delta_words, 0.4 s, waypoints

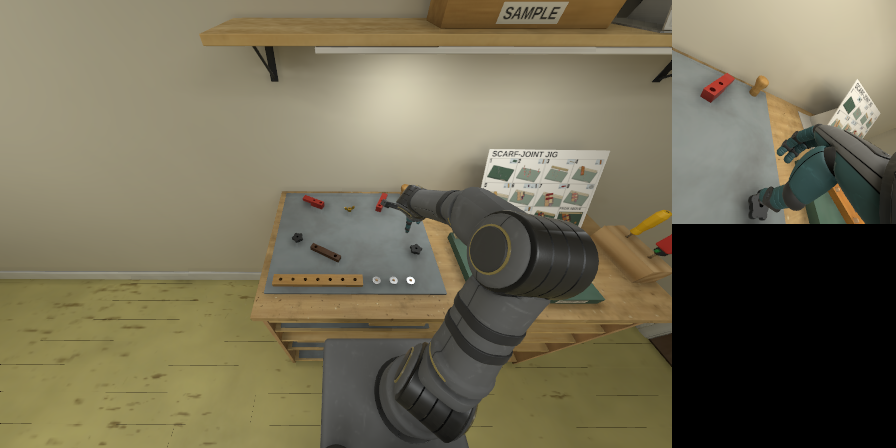R 253 561 490, 1 100 0, 69 -1 73, 44, tips 12 11 105, 20 67 105, 5 67 105. Base. Head 0 49. Camera 1544, 0 75 66, 100 0 0

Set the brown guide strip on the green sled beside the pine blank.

R left 185 down 1 near 19 ccw 11 open 1t500499500i500500500m500500500 B500500500
